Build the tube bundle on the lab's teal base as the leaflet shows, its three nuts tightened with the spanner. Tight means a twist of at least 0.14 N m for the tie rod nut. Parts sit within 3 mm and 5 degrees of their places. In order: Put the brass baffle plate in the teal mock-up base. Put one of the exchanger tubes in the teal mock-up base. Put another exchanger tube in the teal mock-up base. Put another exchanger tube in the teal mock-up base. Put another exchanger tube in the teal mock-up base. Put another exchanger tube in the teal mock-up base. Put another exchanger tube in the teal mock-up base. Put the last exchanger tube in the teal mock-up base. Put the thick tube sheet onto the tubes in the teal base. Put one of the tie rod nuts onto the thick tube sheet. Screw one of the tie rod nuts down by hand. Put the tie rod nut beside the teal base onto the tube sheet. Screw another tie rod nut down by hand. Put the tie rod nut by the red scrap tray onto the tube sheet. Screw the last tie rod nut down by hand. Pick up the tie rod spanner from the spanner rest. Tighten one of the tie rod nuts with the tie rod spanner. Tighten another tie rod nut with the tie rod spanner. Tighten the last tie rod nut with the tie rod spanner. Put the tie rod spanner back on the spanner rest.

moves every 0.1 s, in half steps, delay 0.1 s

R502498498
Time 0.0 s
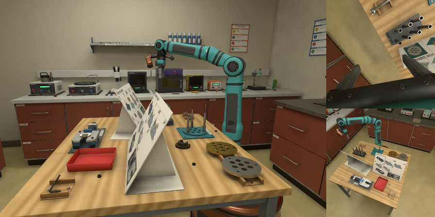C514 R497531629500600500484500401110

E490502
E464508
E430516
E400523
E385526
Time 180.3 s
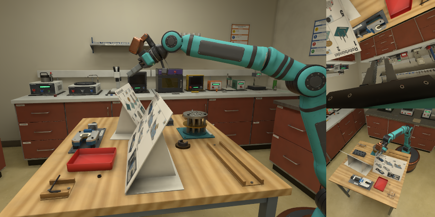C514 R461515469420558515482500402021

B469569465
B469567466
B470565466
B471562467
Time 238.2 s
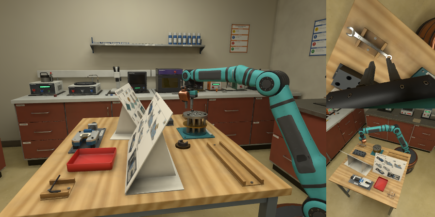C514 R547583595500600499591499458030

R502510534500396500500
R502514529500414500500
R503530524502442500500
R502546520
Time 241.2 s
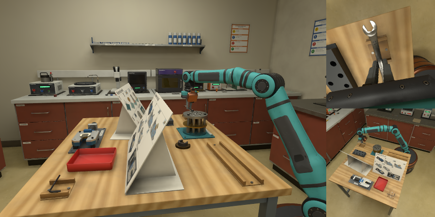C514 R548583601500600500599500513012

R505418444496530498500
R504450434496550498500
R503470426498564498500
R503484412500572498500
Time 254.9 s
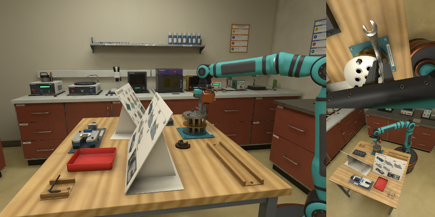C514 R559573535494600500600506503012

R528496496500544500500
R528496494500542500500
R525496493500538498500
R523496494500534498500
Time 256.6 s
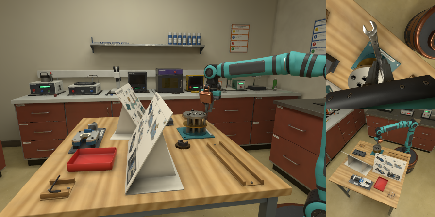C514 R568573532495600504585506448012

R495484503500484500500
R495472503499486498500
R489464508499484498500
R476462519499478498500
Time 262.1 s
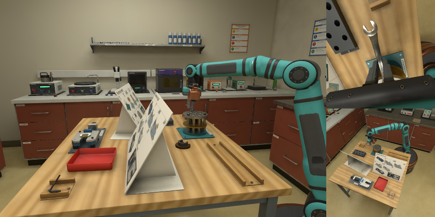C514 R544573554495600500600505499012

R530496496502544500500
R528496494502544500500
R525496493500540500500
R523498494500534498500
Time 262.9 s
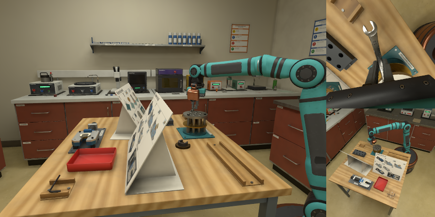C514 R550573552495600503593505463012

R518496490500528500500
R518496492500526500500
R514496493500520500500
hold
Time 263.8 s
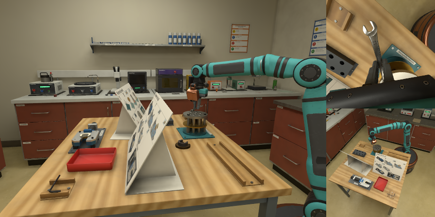C514 R553573551496600504585506447012

R497482502500484500500
R497472506500486500500
R498474526499484498500
R496486552499480498500
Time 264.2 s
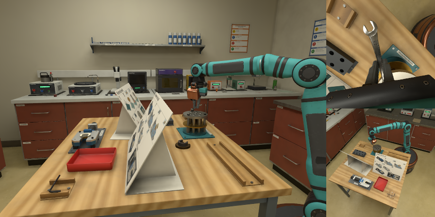C514 R552571552496600503589505454012

R493514587501470497500
R492536613501462497500
R494554631502456499500
R492560638504452499500
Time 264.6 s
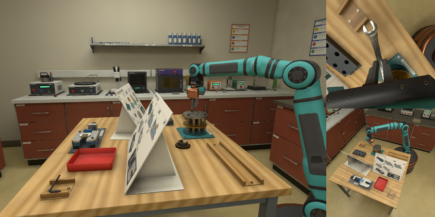C514 R551573565496600502594504467012

R492562643504450499500
R490562640506450499500
R491564637506450499500
R493564625506452501500
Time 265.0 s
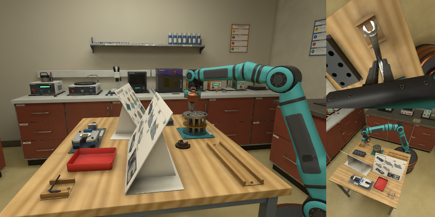C514 R549585589496600503600504496012

R495568594506464502500
R498570560
R500562528
R503546510
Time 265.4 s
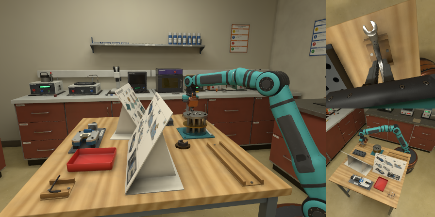C514 R548595601495600504599504512012

R502528502
R502512500500500500500
hold
hold
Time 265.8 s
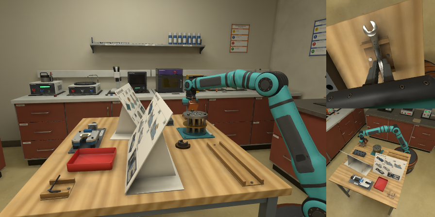C514 R548599602495600505599504512012

R502500498500500500520
hold
hold
hold
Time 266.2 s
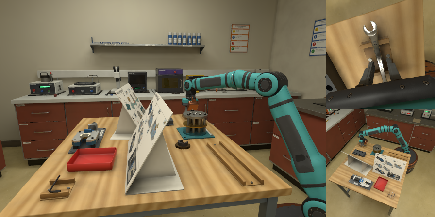C514 R548599602495600504599504512032

R502490498
R502466498
R503436492500502500500
R509418477502514502500
R516416456503532506504
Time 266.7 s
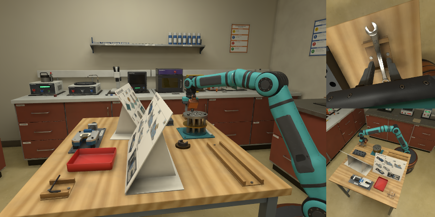C514 R548595601495600504599504512032

R525426422507556513500
R533432394509574519503
R540436372510588524500
R542438363509592529503
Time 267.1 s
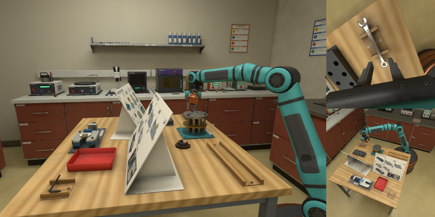C514 R552582588490599511597512478039

R542440359508594535500
R541440360506594540503
R543440359505592545500
R541438358502590549503
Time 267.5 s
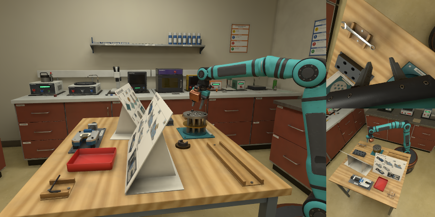C514 R557575569481596521576528441045

R542440358498588552500
R542438359496586557503
R540438360492582561500
R541438358490578566503
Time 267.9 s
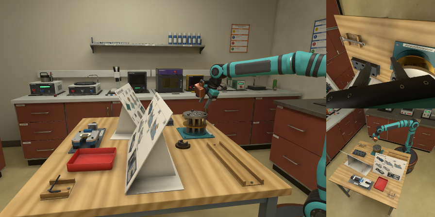C514 R563566548469589533531543415051

R541436358486574569500
R542436356482570572503
R541436358476566576500
R540436357473560581503
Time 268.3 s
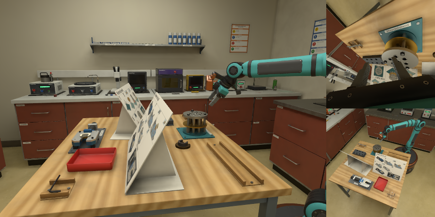C514 R569557527454578543481539410057

R538436361470554581500
R536440369469546577500
R527456405476532558500
hold
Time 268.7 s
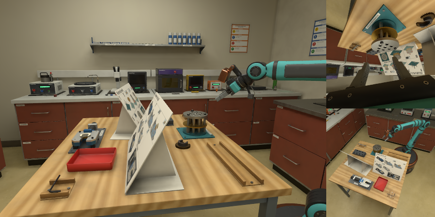C514 R575546504437560549443506418060

R507490478
hold
hold
R502498499
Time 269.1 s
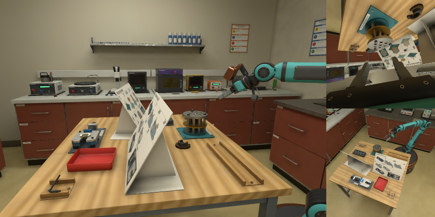C514 R576545501434557549440500420060

hold
hold
hold
hold
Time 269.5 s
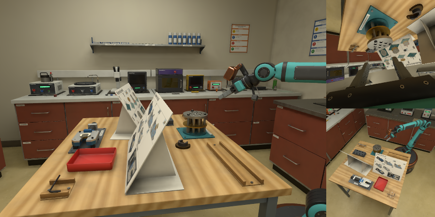C514 R576545501434557549440500420060

hold
hold
hold
hold
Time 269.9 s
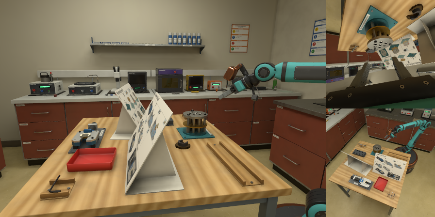C514 R576545501434557549440500420060

done
